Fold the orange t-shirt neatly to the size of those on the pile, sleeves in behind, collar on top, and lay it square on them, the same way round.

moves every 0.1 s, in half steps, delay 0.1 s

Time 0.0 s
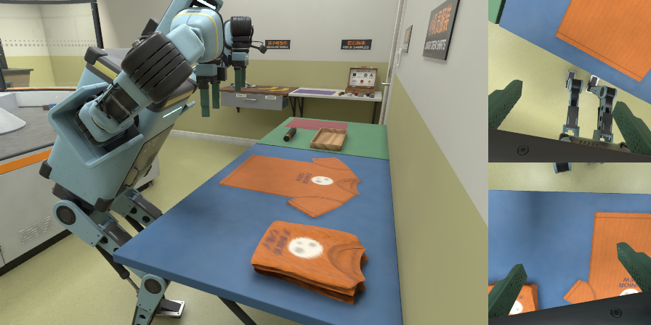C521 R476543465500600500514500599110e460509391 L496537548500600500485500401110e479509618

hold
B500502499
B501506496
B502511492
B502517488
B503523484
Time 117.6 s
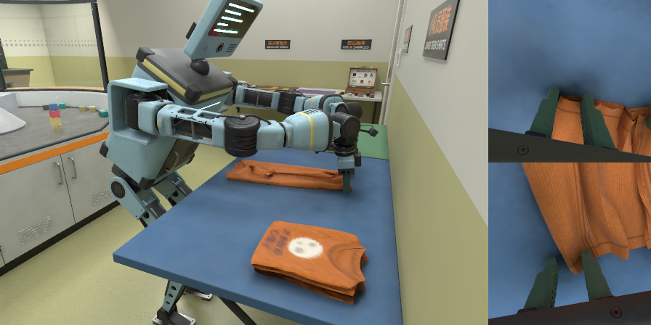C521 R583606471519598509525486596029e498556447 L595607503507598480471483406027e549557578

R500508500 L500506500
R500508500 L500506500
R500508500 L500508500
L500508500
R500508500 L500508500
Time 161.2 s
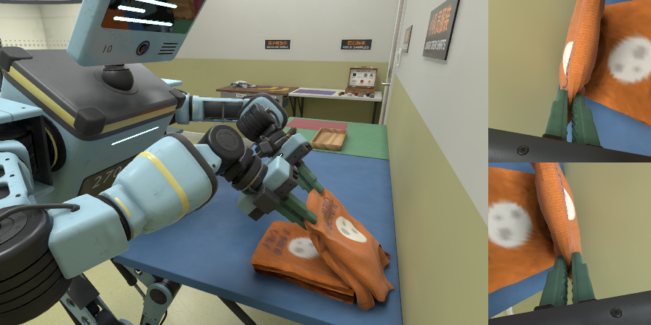C521 R529577371578562497560423479007e437555314 L539577400563562454440577521007e516551501

R462532515498500497500 L461534513498500497500
R462532515498500497500 L461532513500500496500
R461530513498500497500 L461532513500500496500e499514505
R461530513498500497500 L461530513498500497500
R462532515500500496500 L461532513498500497500
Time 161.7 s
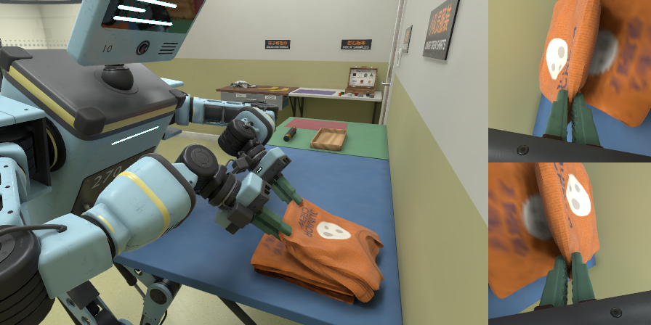C521 R517586375581559496557420480007e432560312 L527586404566559453443580519007e516556503

R462532515499500494500 L461532513500500496500
R466528513 L465528511500500496500
R469524511498500497500 L469524511498500497500
R477516509 L477518509
R485512506499500498500 L483514507499500498500
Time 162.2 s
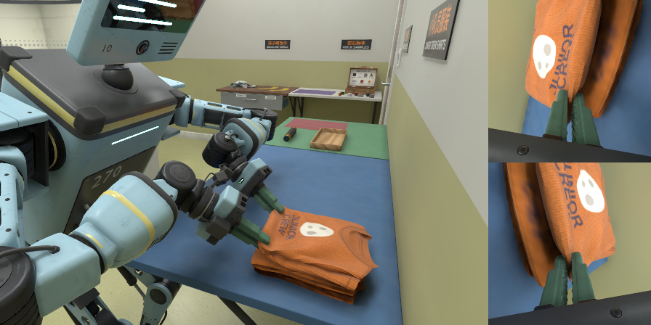C521 R510593377582556495555418481007e429566311 L520593407568556453445581519007e515562503

R493506504
hold
L500500500
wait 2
R499500498 L499500498
R496500498 L498500497500502500500
R495500496500502500500 L498500497500504500500
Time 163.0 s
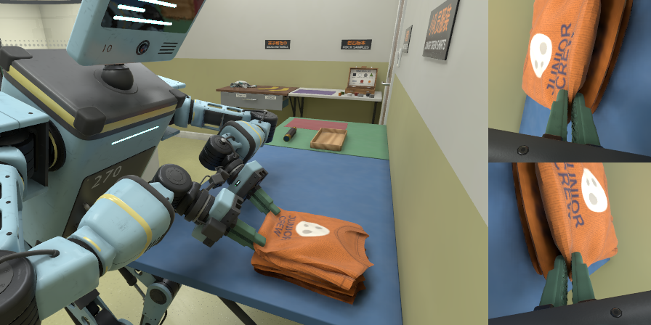C521 R509593377583556495554418481007e429567311 L519593407568556453446582518007e515563502

R495500496500504500500 L500500496502504499500
R494500497500504500500 L499500494502504499500
R493502495502504499500 L496502493500504500500
R493502495502504499500 L495502496500504500500
R492502498500504500500 L496502498500504500500
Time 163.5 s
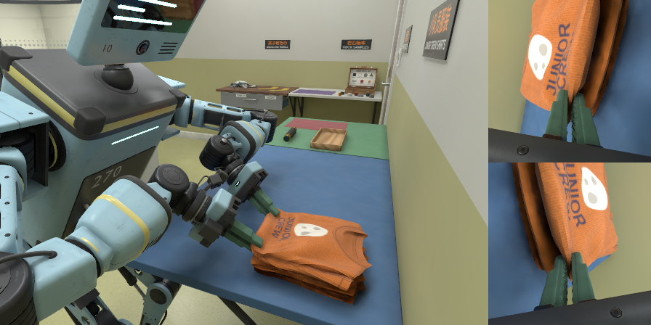C521 R507594376583556493554418479007e428567311 L518594405566556451446582521007e515563502

R493502500 L496502498500504500500
R493502500500502500500 L495504499
R493502500499504498500 L495504499500502500500
R494504501
L497502499500502500500e502496503
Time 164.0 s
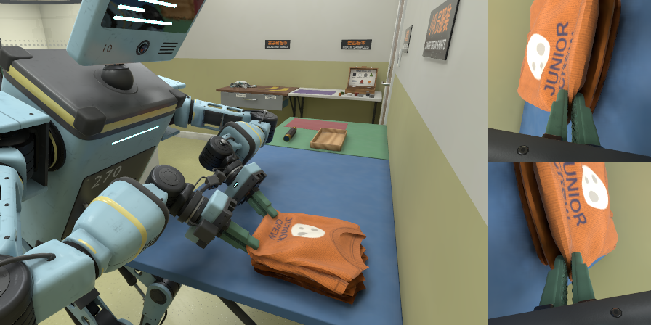C521 R505594376583556490553418478007e428569311 L517594405565556449447582523007e515563503

R497502499 Le502496503
L498502501
R498500501
Re504492500 L500500500
hold
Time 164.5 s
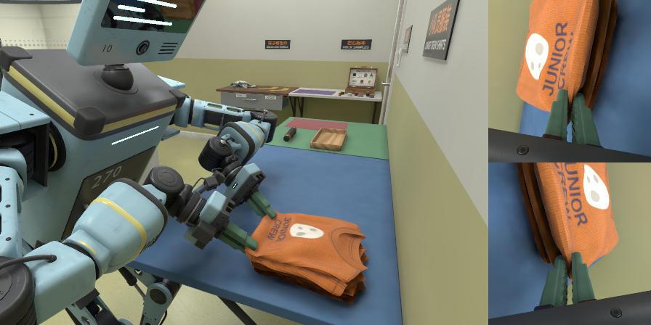C521 R505595376583556490553418478007e428568311 L517595405565556449447582523007e515563503

hold
hold
R502498499501500502504 L502498499500502500504
R503496498501502502519 L503496498498502501519
R503494498501502502500 L506494499
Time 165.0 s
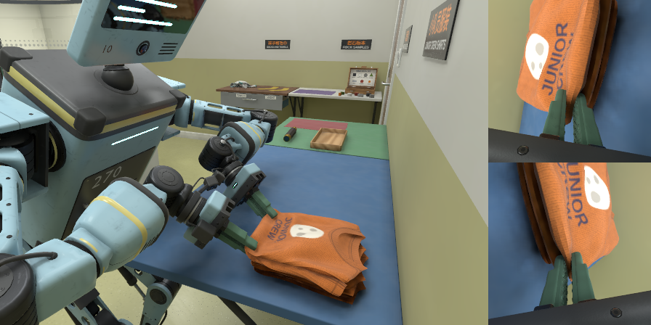C521 R505594376582556490553418477026e429567311 L517594405564556448447582523025e515563503

R502494499502500503500 L502494499500500504500
R494496501501500506500 L492496502503500505500
R484498505502500508500 L485498506504500507503
R478498510505500509500 L478500510503500510500
R475500510505500509503 L476500511503498510500
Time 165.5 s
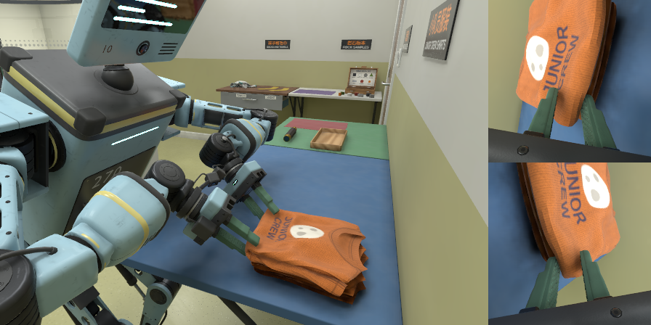C521 R503593377579560491557422476026e429566311 L515593405561560449444579524029e515562503

R475498512503500510500 L475500510505500509500
R475498510503500510500 L477498509505500509500e501488495
R480496509503500510500 L479496508503500510500
R483498507504500507500 L481496507502500508500
R488498507503500505500 L487498505503500505500
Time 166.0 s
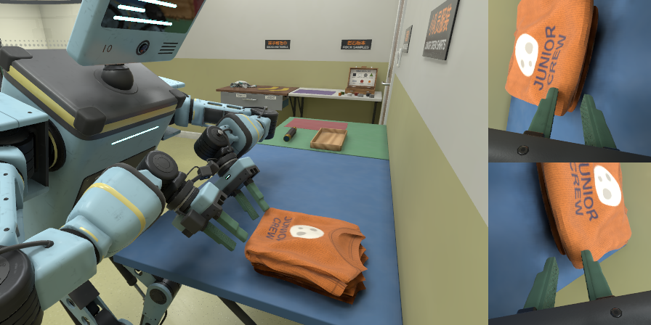C521 R496593380574567493564428473029e430565311 L508593408556567451437572527029e515560502

R490498503503500505500 L491498505502500503500
hold
L498500501501500502500
hold
hold
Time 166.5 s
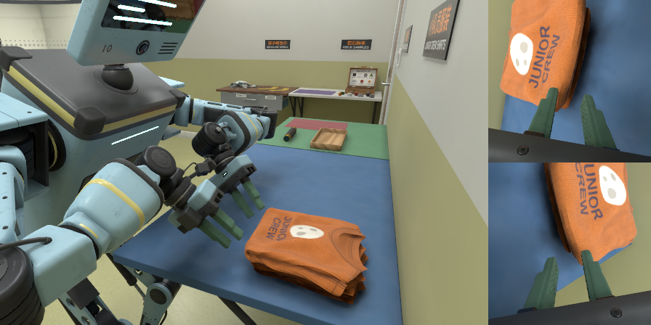C521 R495592380572569494565430472029e430564311 L507593409554569452435571528029e515560502

R497490499500500504506 L499490503502500503506
R495478499503500510516 L499478505503498510517
R494464497507500517500 L497462511507498517500
R491456496510500522513 L497454515510498522529
R489448497511500524500 L498446517510496525500
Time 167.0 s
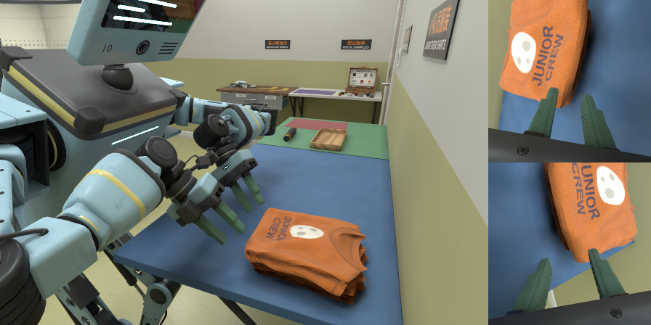C521 R494587380565576497571437470052e431559310 L506587410548575455429564530036e516554503

R489446497510498525510 L499444519510496525525
R492448498504496523500 L499448519512498521500
R496452500500492521511 L503454517513498518511
R498458501498488520500e517462509 L507458517512496516500
R501460502497484518510e514460508 L513460515512496516510
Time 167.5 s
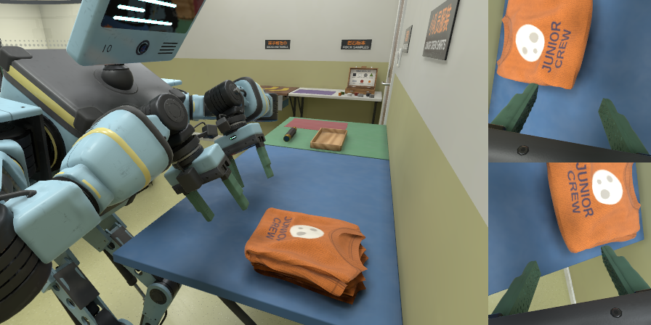C521 R491573379548587503584455471079e434548311 L506573415533587464417545533079e516545504

R499462503493480516500e517464513 L518460515511496515500
R498464501491476517509e518470515 L521464516512496514509
R501466502488474516500 L524466514511496512500
R503468501487472514507e516460516 L528468512511498512507
R503470501487470514500e511450512 L529470514510498510500
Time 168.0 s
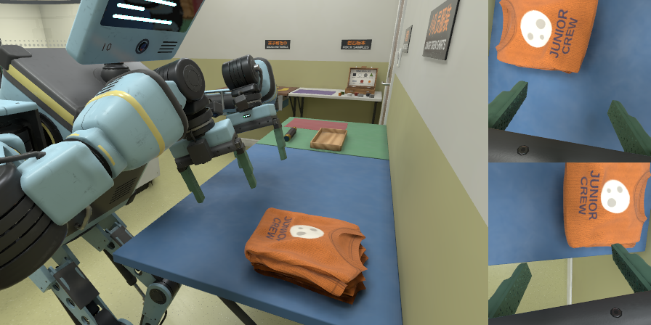C521 R491563380534594504594467493105e438539315 L512563419522594475411530535104e516538503

R503472501487468514504e509450516 L528472512509496508504e497466499
R503472501486468512500e506452515 L528474509509496508500e493452500
R503474501490468510500e504454514 L528474509508498507500e491452501
R504478502492470509500e505466513 L526478508508500507500e493470500
R504478502493472508500e506470515 L525478507507500505500
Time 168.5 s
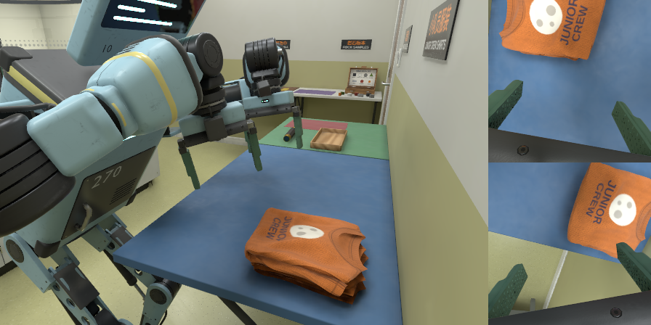C521 R492556380522598502595479524109e440527319 L519556422514598484408519535109e514529503

R504480502493474508500e504468514 L522480506507498505500e495476491
R504482502495474507500e504472514 L522482506506498503500e493468495
R505482504495474507500e505474516 L520482507506500503500e492468498
R505482504496472509500e505472516 L520482507506500503500e492474493
R507482505496472509500e507478517 L521482504506500503500e492478491
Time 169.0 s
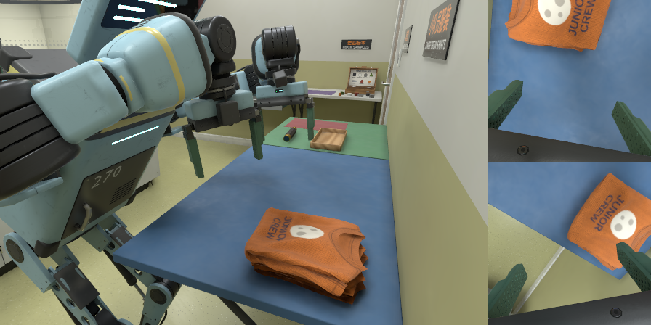C521 R493550381513599501585489551109e441519323 L525550424509599491408512536109e513522501

R507484505495472507500e510486517 L521484504505500504500e494478490
R506486506497472506500e507482517 L521484504505500504500
R506486506498472508500e505478516 L521486504506500503500
R507488505498470508500e508482518 L522488501505500501500
R507490505498470508500 L521490500503500501500e494484490
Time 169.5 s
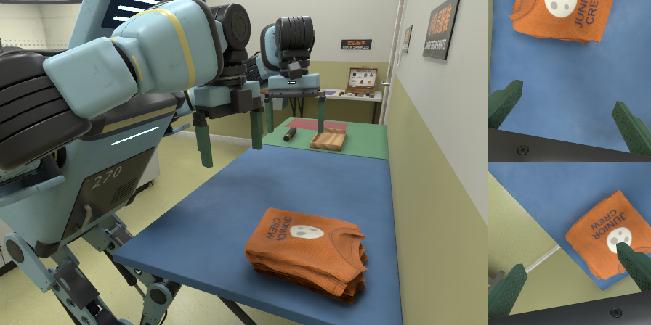C521 R495546383506600500571495570109e443514327 L530546425506600495407507537109e511518498

R507492505499474505500 L519492501503500501500e493484492
R506492506499478505500e508492514 L516492500503500501500e493482492
R503496505500482504500e502486511 L512496500
R502498503499488503500 L509496499502500499500
hold
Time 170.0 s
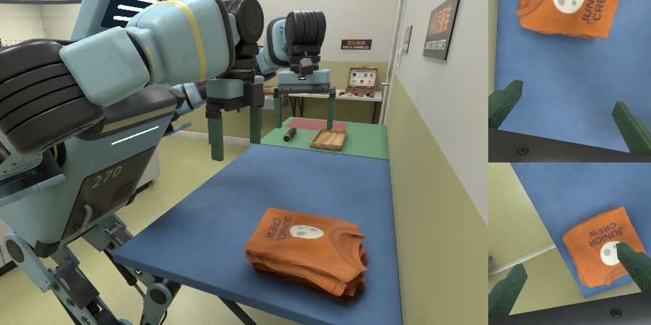C521 R496545384501600500554500584109e445512331 L535544425505600498407505537109e510515496

R502500499500498500500
hold
R500500500
R500500500500502500500
R504502495500506500500 L502504499
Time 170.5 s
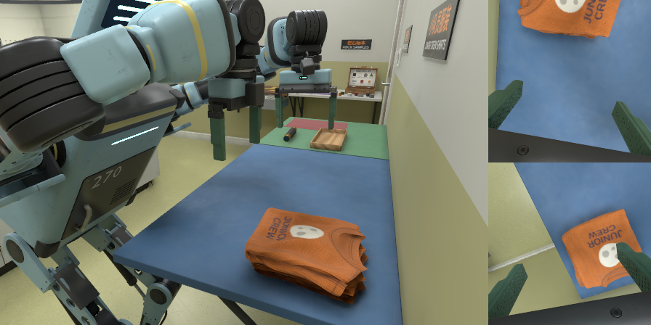C521 R496545384501600500553500585109e445513331 L535544425505600498407506537109e510515496

R507504489500510500497 L503508498500500500497
R512508481502514499500e494498494 L507512496
R518510476502520499496 L509516495498500501496
R521514469502526499500 L510520494
R523518468501528497495 L512524493498500501495
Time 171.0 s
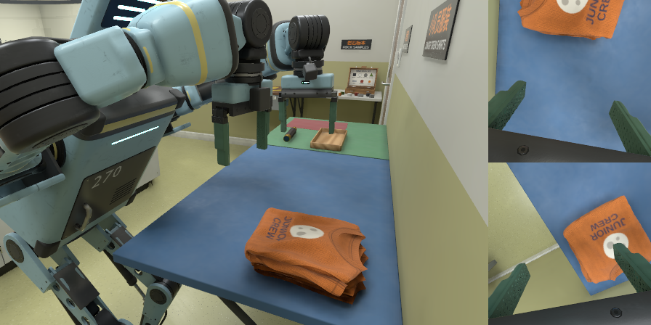C521 R501547378502600501568498573097e444513329 L537548424505600497407505537097e511517495

R525522467501528497500 L513526490
R525524467502530499496 L513528490500500500496
R525524467502530499500 L514528492497500499500
R524526470501530497495 L512528493497500499495
R525528472499530498500 L512530493
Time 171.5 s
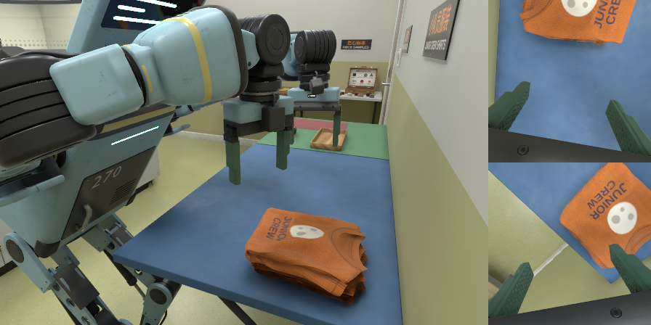C521 R507553370503600501584497554088e444517327 L540555422504600496407506537088e512521494

R525530472500530500495 L511532491500498500496
R525532472502530499500 L511534491
R525534472502528499495 L513534490498500501495e503510494
R526532473502528499500 L513534490
R527534475502530499495 L511534491498500501495
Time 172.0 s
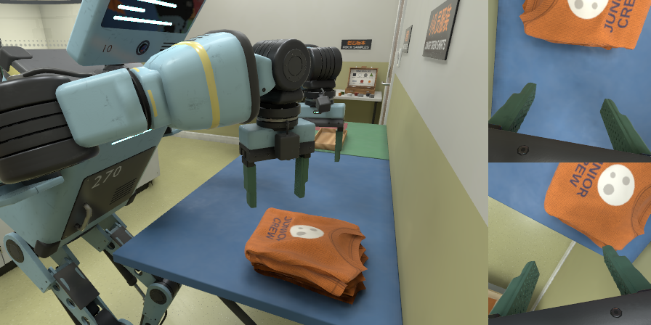C521 R514562363504600502596496529078e445521326 L543564419504600495407505536079e513525492

R527536475502530499500 L511536491
R527536475502530499495 L513536490500498500494
R525538476502528499500e506510503 L510538490
R525542479502528499494e510510506 L511538491498500501495
R526544481502530499500e512522505 L513542490498500501500
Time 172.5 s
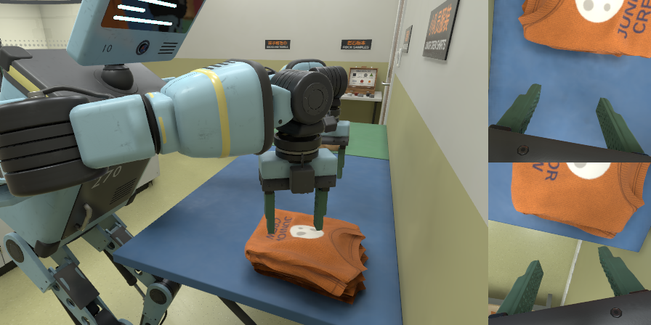C521 R522573356504600503600496499062e448525327 L547575416503600494407505535063e515530490

R527548480502530499494e512526505 L513544490498500501494
R527552480502530499500 L512546489
R526552481502528499496 L510546490499498503495
R523550484502526499500 L508542491
R520544486501522502500 L509536492
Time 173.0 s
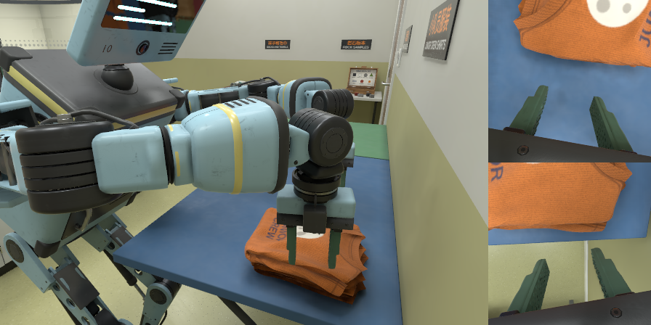C521 R529587351505600503596496472052e451533329 L550587414501600494406503534052e515537487

R515532489500516500500 L508528493
R510522494502512499500 L505520497
R507512496 L502510499
R502504499500502500497 L500504500500500500497
R500500500 L500500500500500500497
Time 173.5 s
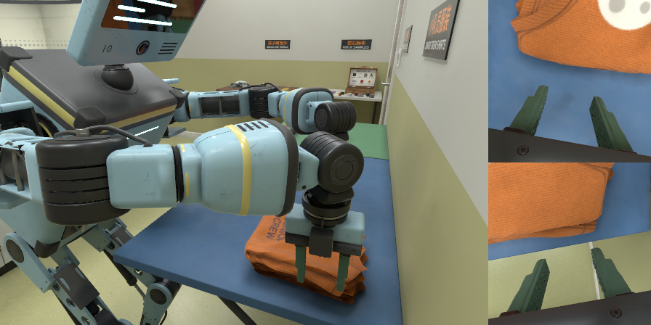C521 R532591350505600504594497465050e453536331 L551591413501600494406503534049e515539485

hold
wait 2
R500504500 L500504500
R500510500 L501510497
R500516500498500501500 L501516497502500499500
R500520500 L501520497e500504496
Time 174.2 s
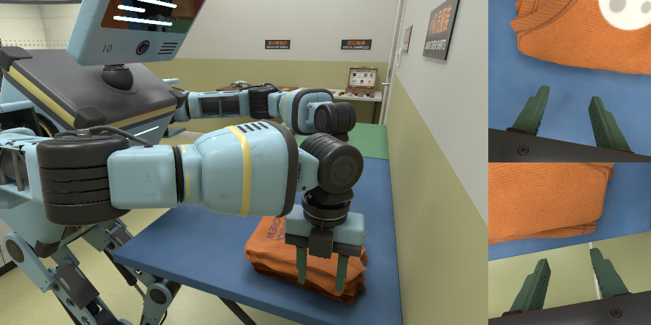C521 R532592350505600503594496465049e453536331 L551592413501600494406503534049e515540485

R500526500498500501500 L501524497502498499500e501506490
R500528500496500500500 L502526496502498499500e500510488
R500526500 L502526496503500498500e498508489
R500524500498498501500 L501522497
R499520498 L498518497
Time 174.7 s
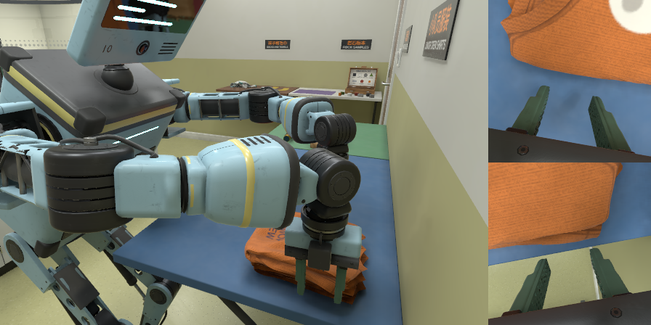C521 R532599350505600501594496465049e454540331 L551599412503600497406504534049e515542483

R500510500 L501512497
R500506500
L500502500
hold
hold
